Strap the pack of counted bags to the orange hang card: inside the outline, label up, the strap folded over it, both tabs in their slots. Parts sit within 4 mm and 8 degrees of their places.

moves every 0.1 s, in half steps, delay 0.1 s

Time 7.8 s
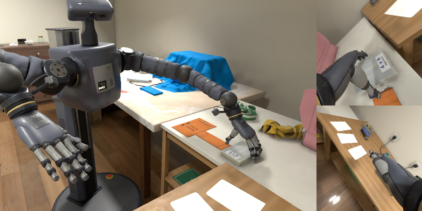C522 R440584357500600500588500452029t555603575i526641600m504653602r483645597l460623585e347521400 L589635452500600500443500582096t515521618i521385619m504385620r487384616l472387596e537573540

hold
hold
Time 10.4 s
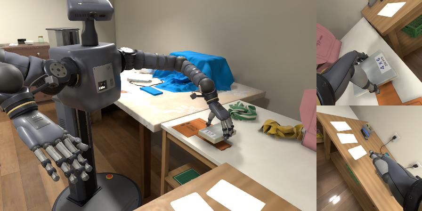C522 R440584357500600500588500452029t555603575i526641600m504653602r483645597l460623585e347521399 L568626481501600500442501582096t514513623i521397625m504398625r488398622l472403606e534568575

L430500594
L430500594
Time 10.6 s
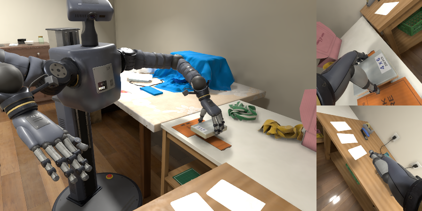C522 R440584357500600500588500452029t555603575i526641600m504653602r483645597l460623585e347521400 L561626491501600500442501582096t514513623i521397625m504398625r488398622l472403606e529567586

L434502590
L442510577
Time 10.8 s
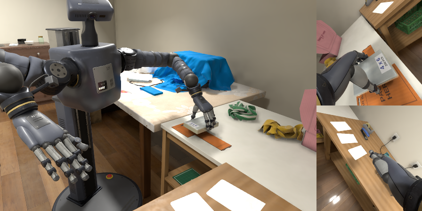C522 R440584357500600500588500452029t555603575i526641600m504653602r483645597l460623585e347521400 L553626502501600500442501582096t514513623i521397625m504398625r488398622l472403606e523566597

L462524549
L484532522
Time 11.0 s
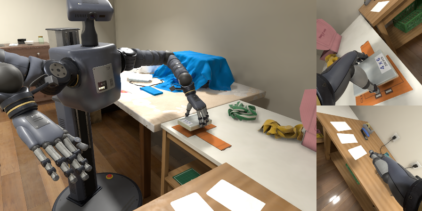C522 R440584357500600500588500452029t555603575i526641600m504653602r483645597l460623585e347521400 L547628509500600500442501582096t514513623i521397625m504398625r488398622l472403606e516564605

L496522505
hold
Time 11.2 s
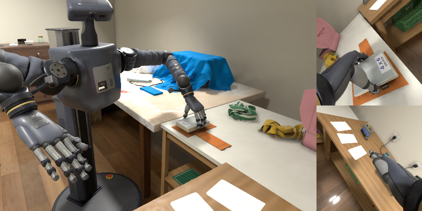C522 R440584357500600500588500452029t555603575i526641600m504653602r483645597l460623585e347521400 L546632511500600500443500582096t514513623i521397625m504398625r488398622l472403606e514564607

L500498500
hold
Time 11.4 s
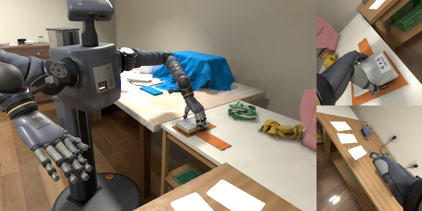C522 R440584357500600500588500452029t555603575i526641600m504653602r483645597l460623585e347521400 L546632511500600500443500582096t514513623i521397625m504398625r488398622l472403606e514565607

L500500500
L503508499500498500500
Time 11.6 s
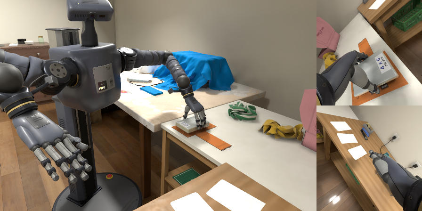C522 R440584357500600500588500452029t555603575i526641600m504653602r483645597l460623585e347521400 L546632511500600500443500582096t514513623i521397625m504398625r488398622l472403606e514565607

L503514499t500479504i499510502m500508501
L503514499
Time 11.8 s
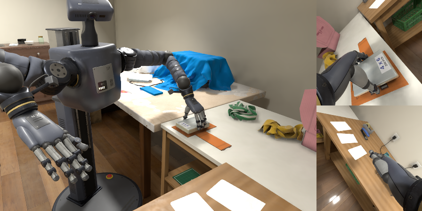C522 R440584357500600500588500452029t555603575i526641600m504653602r483645597l460623585e347521400 L547633511500600500442500581096t514513623i521397625m504398625r488398622l472403606e514565607

L503512499
L500506500
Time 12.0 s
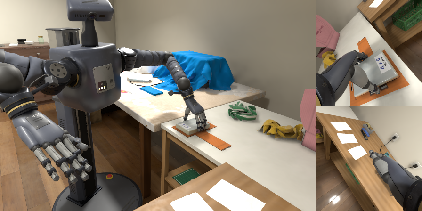C522 R440584357500600500588500452029t555603575i526641600m504653602r483645597l460623585e347521400 L547635511500600500442500581096t514513623i521397624m504398626r488398622l472403606e515565606

hold
hold
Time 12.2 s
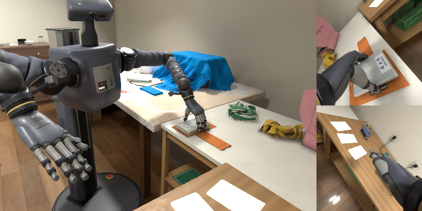C522 R440584357500600500588500452029t555603575i526641600m504653602r483645597l460623585e347521400 L547635510500600500442500581096t515513623i521397624m504398626r488398622l472403606e515566606

R516502513500492500500 L500502500t500484504i499507502m500506501r500504501
R535506530501482498500 Lt500495501i500502500m500502500r500501500
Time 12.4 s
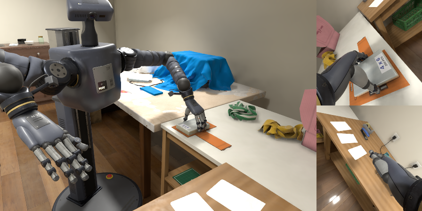C522 R441584357500600500588500452029t555603575i526641600m504653602r483645597l460623585e347521400 L547635510500600500442500581096t515513623i521397624m504398626r488398622l472403606e515566606

R557510550502470496500 Lt500501500i500499500m500499500r500499500l500499500
R575512564500462496500 L500498500t500502500i500498500m500498500r500498500l500498499
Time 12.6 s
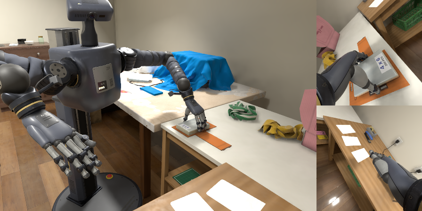C522 R445584362501600500592499460029t555603575i526641600m504653602r483645597l460623585e348523397 L547635510500600500442500581096t515514622i521397624m504397626r487397622l472403606e515566606

R588516574500454496500 L500482500t500502499i500497500m500497500r500497500l500497499e500490500
R593516578502452496500 L500466500t500502499i500498500m500496499r500496499l500496498e498482504
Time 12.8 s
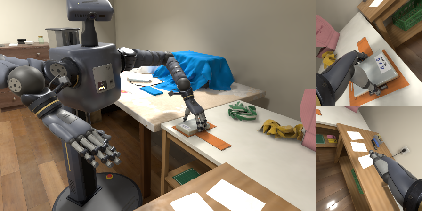C522 R455586369502600500597498476029t555603575i526641600m504653602r483645597l460623585e351528392 L547634511500600500442500581096t515515622i521394624m504396626r487396622l472403606e515566606

R581514571502458496500 L502462496500492500500t500508495i500491495m500490494r500490496l500490494
R567512556502466496500 L506466492500486500500t500505497m500492496r500492496l501492495
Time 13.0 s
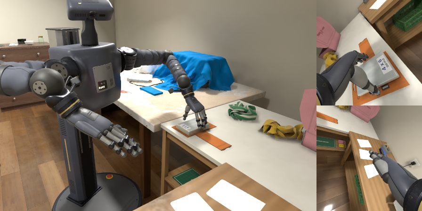C522 R465588378503600501600497494029t555603575i526642600m504653602r483645597l460623585e358537383 L547630510500600500441500581096t515516621i521393624m504393625r487393621l472400604e514564607

R561510552502468494500e587662454 L508468490500482500500
R572512561502462494500i500501499e615648468 L514482482500468500500t501499500l500495496
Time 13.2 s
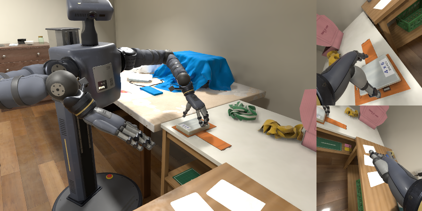C522 R472589384504600502600496506029t555603575i526642600m504653602r483645597l460623585e365553376 L548627509500600500436500577096t515521618i521389622m504387621r487387618l473393601e515563606

R592512575500454496500e639622478 L521494472500450500500l499496497
R601516584500450496500i500501498 L527502466500440500500
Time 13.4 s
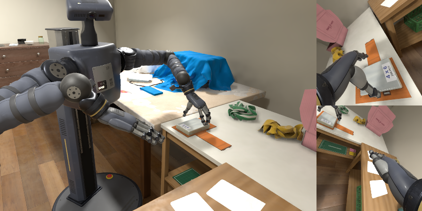C522 R480590391506600504597494522029t555603575i526642599m504653602r483645597l460623585e377570372 L549625507500600500426500567096t515520619i521389622m504386621r487386617l473391599e517564604

R601518586500450494500 L527502466500438500500
R595522583500454494500 L525502467500438500500t499500500
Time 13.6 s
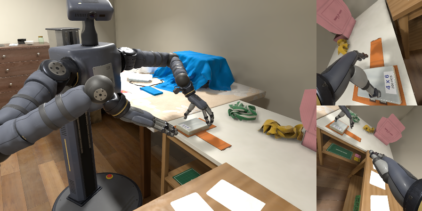C522 R491592400506600505591492540029t555603575i526641600m504653602r483645597l460623585e394580371 L553625503500600500412500548096t516520619i521388622m504386621r487386617l472389597e522566598

R589530578502460496500i500501499 L523502466500438500500
R585540572502468496500i500501499 L525502465500438500500e540518410
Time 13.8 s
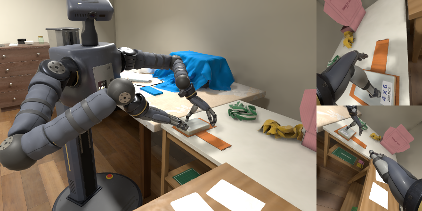C522 R502595409507600506583491555028t555603575i526640601m504653602r483645597l460623585e409586373 L555625500500600500403500525096t515520619i521388622m504386621r487386617l472389597e527569590

R580550568502474496500 L525502465502438501500e535514411
R573560563500482496500i500502498 L525500467502438501500e528516408
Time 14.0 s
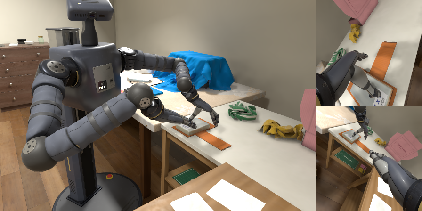C522 R511600417507599507576490564029t555603575i526641600m504653602r483645597l460623585e421590377 L558626496500600499400500502096t515520619i521388622m504386621r487386617l472389597e531571580

R567566558500488496500i501502497 L525500467501438498500e521516409
R560572553501494498500i500501498 L525504467501440498500
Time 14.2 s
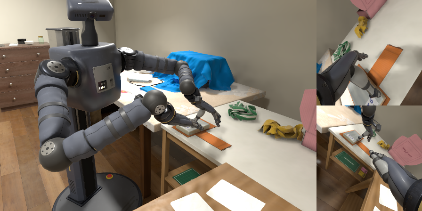C522 R519607424507599507572490569029t555603575i526642599m504653602r483645597l460623585e430593381 L561626492499600500403499478096t515520619i521388622m504386621r487386617l472389597e534573570

R556578547 L523508466500442500500
R555580545i500500499 L516520477500458500500
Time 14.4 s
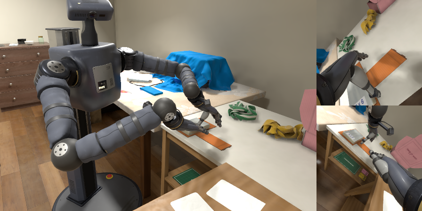C522 R526615430507599508570489570029t555603575i526640601m504653602r483645597l460623585e435596386 L564626488500600500410500456096t515520619i521388622m504386621r487386617l472389597e536575560

R554580547i500501499 L506530490500480500500
R552576546i500501499 L503524499500492500500
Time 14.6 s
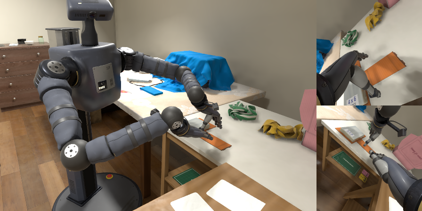C522 R532624435507599508570489570028t555603575i526639602m504653602r483645597l460623585e440600391 L565629486500600500417500444096t515520619i521388622m504386621r487386617l472389597e536577553

R549570544i501504495
R538556533
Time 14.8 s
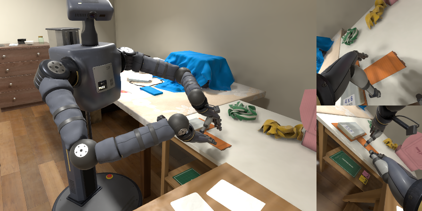C522 R538632440507599508570489570028t555603575i526640601m504653602r483645597l460623585e444603396 L565631486500600500418500442096t515520619i521388622m504386621r487386617l472389597e536579552

R526540522
R513522510i500503496
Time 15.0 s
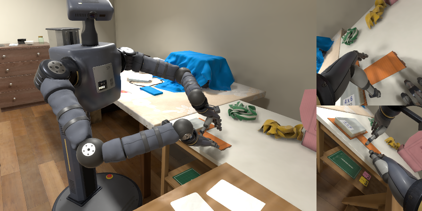C522 R542638444507599508570489570029t555603575i527640601m504653602r483645597l460623585e447605401 L565631486500600500418500442096t515520619i521388622m504386621r487386617l472389597e536579552

R503508503
hold
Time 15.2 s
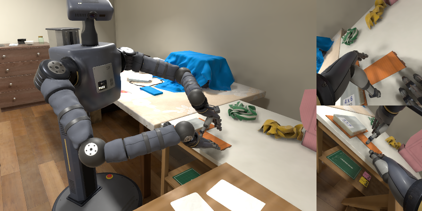C522 R543640444507599508571489570029t555603575i526640601m504653602r483645597l460623585e448605402 L565631486500600500418500442096t515520619i521388622m504386621r487386617l472389597e536579552

R500498500
Lt500498502i500503501m500503502r500502501l500503502
R507508499 L502508496t500490505i500516504m500512504r500510504l500510507
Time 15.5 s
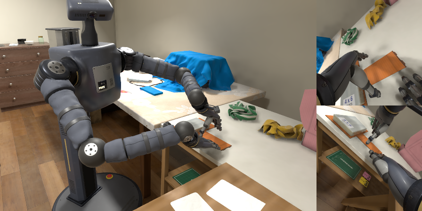C522 R543640445508599508571489570029t555603575i526641601m504653602r483645597l460623585e448605403 L565631486500600500418500443096t515520619i521388622m504386621r487386617l472389597e536579552

R513518499 L503520493t500488505i500516503m500513503r500511504l500510507
R511516500 L503526493t500487504i501511501m500512502r500510503l501509506
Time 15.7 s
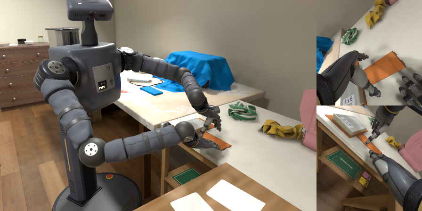C522 R543641444508599508571489570029t555603575i526641601m504653602r483645597l460623585e449605403 L566632486500600500418500443096t515517621i520396625m504390623r487389619l472392600e536579551

L502522496t500490501i501505498m500512500r500510501l501507504
L499518497i500500499m500506500r500512500l500508504
